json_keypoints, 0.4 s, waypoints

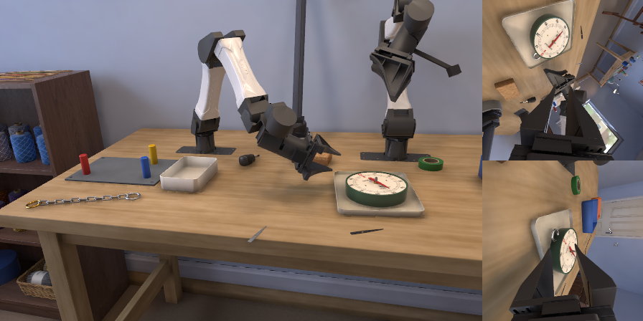R 285 128 67, -16 88 -44, -11 43 90, 42. L 246 267 226, 52 -45 -73, 77 -13 63, 24. Camera 1238 168 429, -90 -26 -35, -26 96 -6
{"right": {"points": [304.0, 21.7, 119.7, 288.4, 114.2, 38.7, 281.4, 141.0, 94.6]}, "left": {"points": [184.3, 321.2, 313.0, 263.0, 264.2, 239.2, 229.3, 270.0, 211.8]}}

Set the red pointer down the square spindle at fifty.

{"right": {"points": [310.5, -7.0, 171.5, 296.0, 85.2, 89.3, 288.4, 113.1, 147.9]}, "left": {"points": [184.3, 321.2, 312.8, 263.0, 264.1, 239.1, 229.3, 269.9, 211.7]}}
